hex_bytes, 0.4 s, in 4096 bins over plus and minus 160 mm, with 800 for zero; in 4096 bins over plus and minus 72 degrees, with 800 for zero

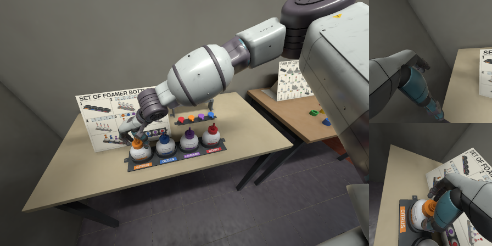R -217 456 345, 1 100 1, -95 1 30, 66, tips 22 15 153, 34 101 154, 9 101 154. L -563 177 257, 0 100 -1, 84 -1 -54, 119, tips 21 14 152, 30 -130 154, 6 -130 154. Base. Head -14 44. Camera 577, 0 69 72, 100 0 0

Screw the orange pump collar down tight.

7FD8018058078056447C580083D8008007DC8008007E2801800800800800800800000800800800800800800800800800800800800800800
